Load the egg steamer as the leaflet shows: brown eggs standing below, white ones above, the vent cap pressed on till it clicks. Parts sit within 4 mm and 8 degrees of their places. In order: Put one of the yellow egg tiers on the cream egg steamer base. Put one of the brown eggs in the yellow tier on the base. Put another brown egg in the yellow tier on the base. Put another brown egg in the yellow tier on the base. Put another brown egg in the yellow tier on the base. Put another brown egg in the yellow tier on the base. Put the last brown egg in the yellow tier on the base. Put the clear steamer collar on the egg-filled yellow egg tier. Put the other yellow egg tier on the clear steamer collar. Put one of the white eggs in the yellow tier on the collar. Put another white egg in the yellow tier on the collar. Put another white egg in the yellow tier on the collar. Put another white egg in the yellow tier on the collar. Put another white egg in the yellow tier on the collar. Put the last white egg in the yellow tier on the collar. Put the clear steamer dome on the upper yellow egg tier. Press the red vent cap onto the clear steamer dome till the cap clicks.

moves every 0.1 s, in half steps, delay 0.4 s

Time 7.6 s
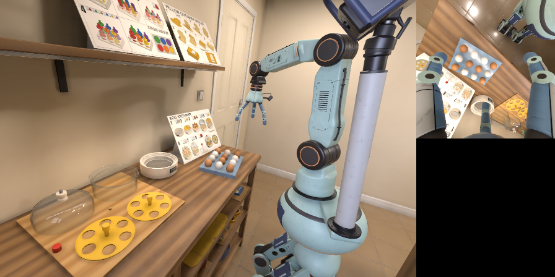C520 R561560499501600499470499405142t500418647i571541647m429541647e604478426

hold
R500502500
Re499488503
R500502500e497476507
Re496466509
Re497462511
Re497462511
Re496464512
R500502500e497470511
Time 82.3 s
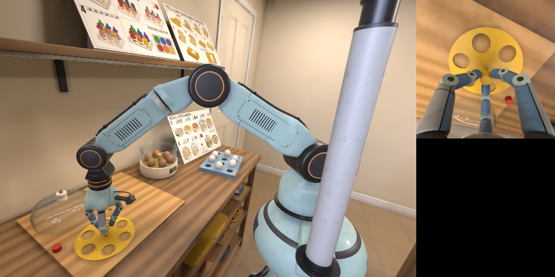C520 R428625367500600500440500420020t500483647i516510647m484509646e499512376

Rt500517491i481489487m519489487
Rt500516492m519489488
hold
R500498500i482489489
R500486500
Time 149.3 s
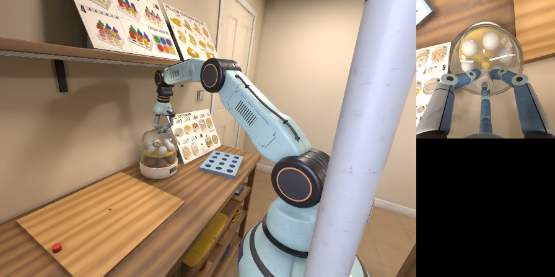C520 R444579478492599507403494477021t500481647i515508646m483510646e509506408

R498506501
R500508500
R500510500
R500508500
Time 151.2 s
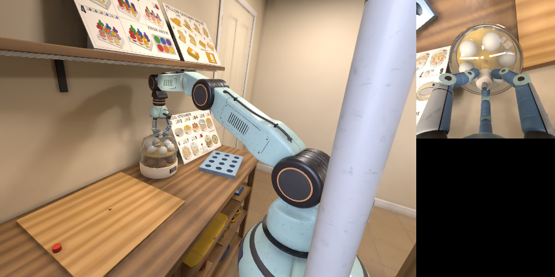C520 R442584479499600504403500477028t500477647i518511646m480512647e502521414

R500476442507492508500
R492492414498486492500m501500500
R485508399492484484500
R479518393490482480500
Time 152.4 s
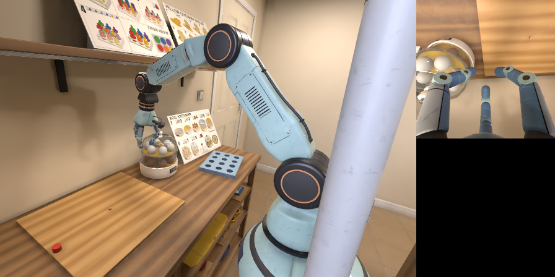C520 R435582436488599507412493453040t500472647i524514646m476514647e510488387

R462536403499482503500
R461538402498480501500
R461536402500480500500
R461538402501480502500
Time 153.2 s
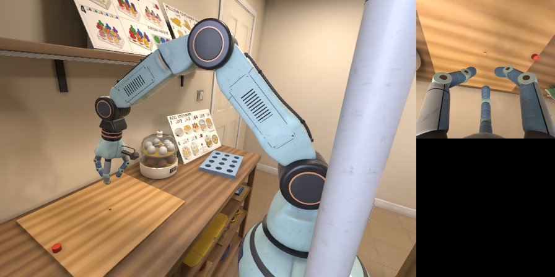C520 R419598392485599504429492430040t500472647i524514646m476514647e501490371

R461544405499480503500
R464546417501484502500
R467550431500486500500
R477550455498492501500
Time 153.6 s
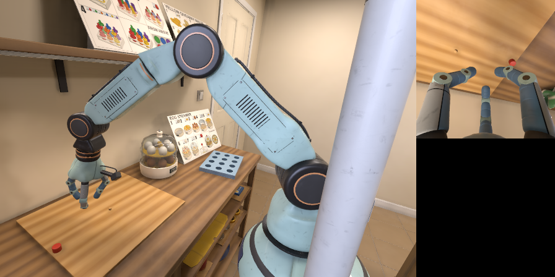C520 R410607371483599502440491420040t500472647i524514646m476514647e494495363

R485546479
R492528495
hold
hold
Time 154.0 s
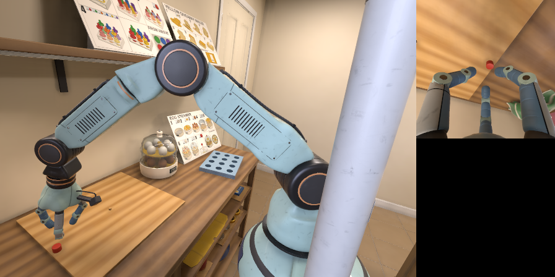C520 R403617354483599501450492414040t500472647i524514646m476514647e486503355

hold
hold
R495524499t500506500i496498501m504497500
R489546497
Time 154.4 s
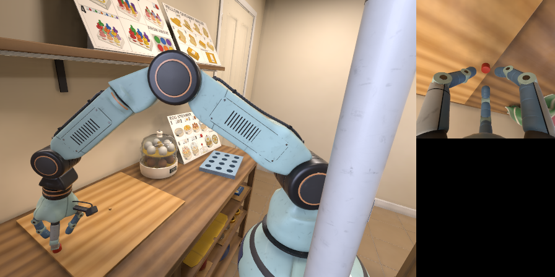C520 R402622353482598500450491414040t500472647i524514646m476514647e483508354

R490550499t500506500i496498500m504497500
R493536500t500506500i495497500m505497500
R497518499t500506500i495497500m505497500
Rt500506500i495497500m505497500
R500502500t500506500i495497500m505497500
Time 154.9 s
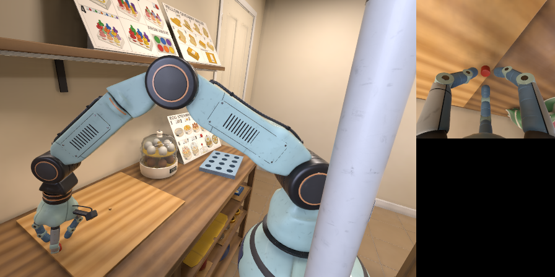C520 R401627352482598500450491414033t500476647i522512647m478513647e481511354

Rt500501500i495497500m501500500
Rt500506497i492495496m508495496
Rt500516491i480489487m520488487
Rt500525485i471483477m531483477
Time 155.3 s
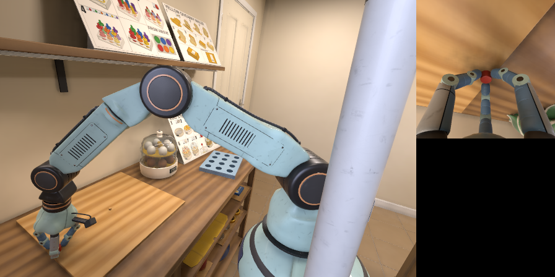C520 R400632352482598500450491414021t500483647i516509647m483509647e479515354

Rt500520489i477486484m526486483
Rt500518490i479487486m524487485
hold
hold
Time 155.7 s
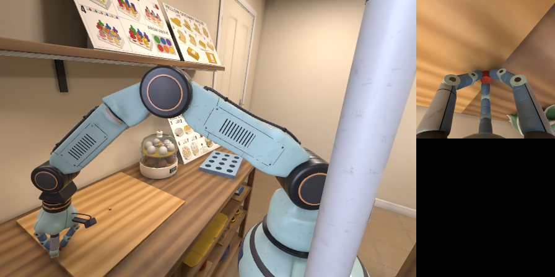C520 R400632352482598500450491414016t500485647i514508647m484508647e479515354

R500486500
R501472502
R507456515
R513444532500504500500
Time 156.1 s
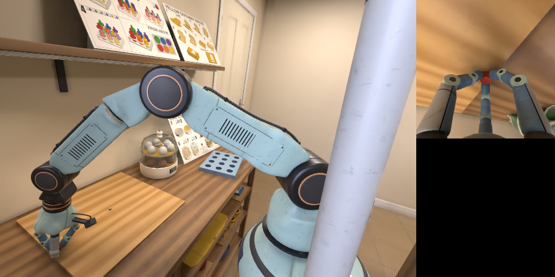C520 R400632352482598500450491414015t500486646i513508646m485508646e479515354

R522438555501508502500
R530442573501512502500
R535446584501514502500
R535452589501514502500t500519489i477487484m525486483
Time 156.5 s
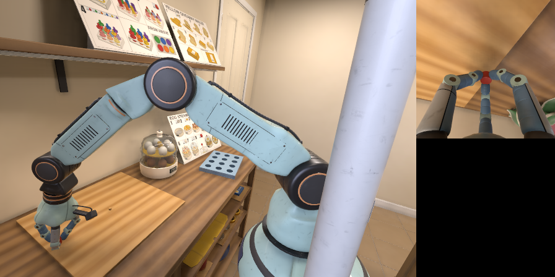C520 R401625355482598500450491414015t500486646i513508646m485508646e481511354

R536454590501514502500t500521488i475485482m528484481
R536454590501514502500
R537454588501512502500t500522487i473484480m529484479
R536454590501514502500t500523486i472484479m530483478
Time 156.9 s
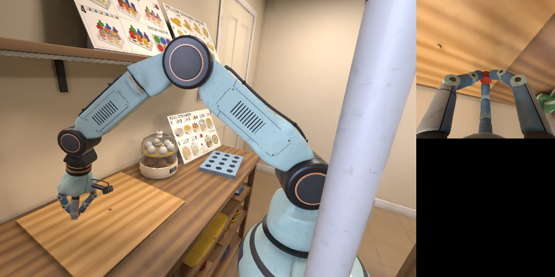C520 R407612371480598502442490419015t500486646i513508646m485508646e489500361

R535454589501514502500
R535454589501514502500t500524485i471483477m531483476
R537454588501514502500
R538454589503514501500
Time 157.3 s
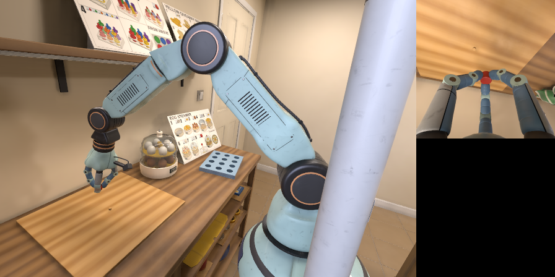C520 R415602390478597505435489425015t500486646i513508646m485508646e497492369

R536454590503514501500
R535454589501514502500
R534454587501514502500
R535454589502514503500
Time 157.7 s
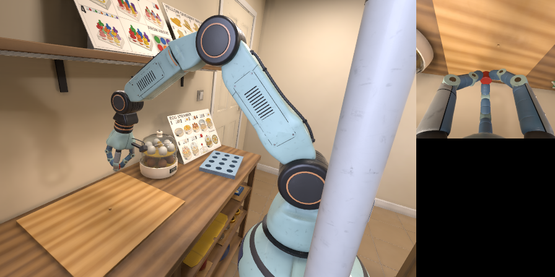C520 R422592410477597507427488432015t500486646i513508646m485508646e505487375

R534458591502514503500
R533462590501512502500
R533466597501514502500
R531474601502514503500
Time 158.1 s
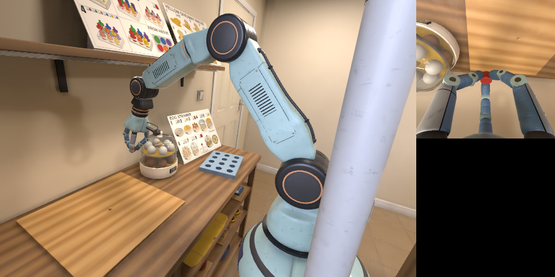C520 R430582430476597510421487440015t500486646i513508646m485508646e512485381

R526484601503512505500
R523492599503510505500
R520498591503508505500
R515502582503508505500
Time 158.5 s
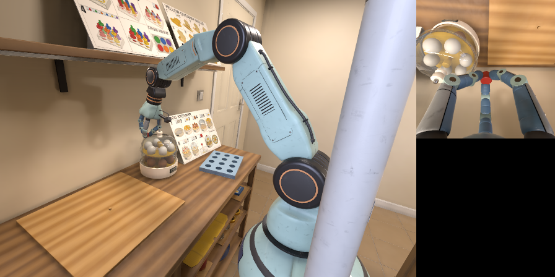C520 R437574450475596513415485449015t500486646i513508646m485508646e516485387

R510504562503506505500
R506504541502504503500
R505500520
R501500506
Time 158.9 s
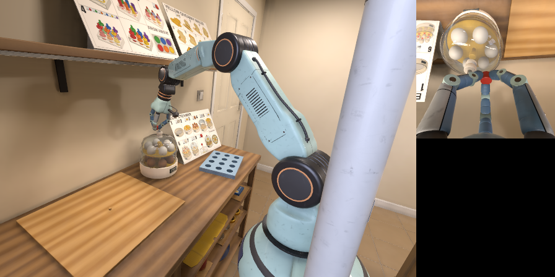C520 R442572471473595516413483455015t500486646i513508646m485508646e516490397

hold
hold
hold
R500504500499500494500
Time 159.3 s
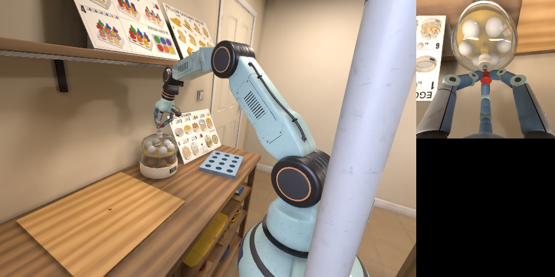C520 R443573479471594518412481457015t500486646i513508646m485508646e516494403

R501510502495500489500
R501512502494500490500
R500508500495500491500
R500506500496500493500
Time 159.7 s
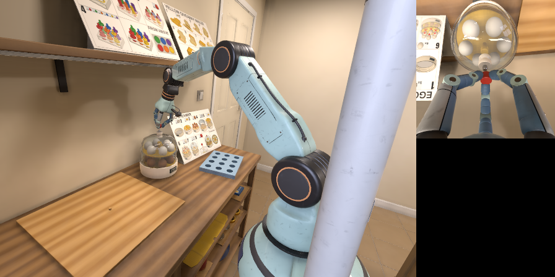C520 R443573479472594518412482457015t500486646i513508646m485508646e516494403

R498508501496500493500
R498508501496500493500
R498508501497500495500
R498510501497500495500
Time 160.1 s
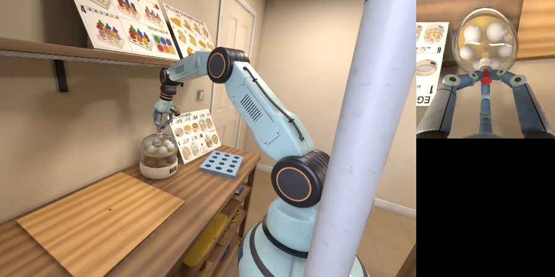C520 R443575479479597514411487457015t500486646i513508646m485508646e513498405

R498510501
R500514500498500497500
R500514500
R500514500
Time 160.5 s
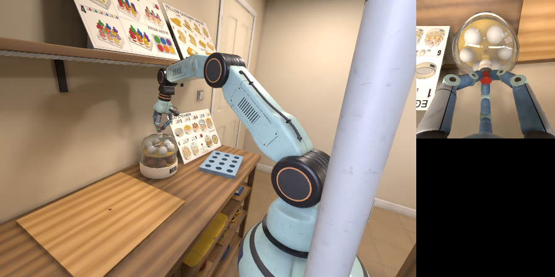C520 R443577479483598512410490458015t500486646i513508646m485508646e511502407

R500518500
hold
R498518501
Rt499524485i473482479
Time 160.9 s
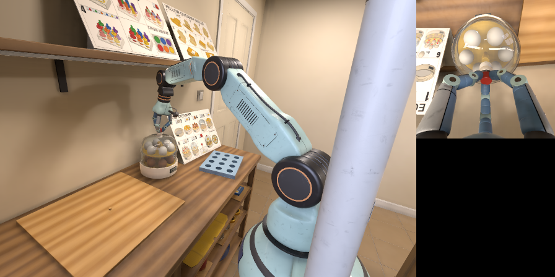C520 R443578479485598511410491458014t500486646i513508646m485508646e510504408

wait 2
R500508500
R500500500t499524485m532484476
R500496500t499524485
R500492500t499524485
Rt499524485
